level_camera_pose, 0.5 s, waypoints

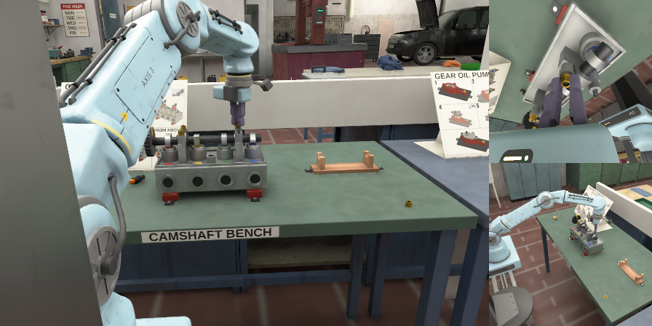R -18 215 921, -1 100 0, 75 1 -66, 12. Base. Camera 395, -1 34 94, 100 2 0
R496554480499600500575501434012 B500500500

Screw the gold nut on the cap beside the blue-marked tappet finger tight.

R496554480499600499587500451027
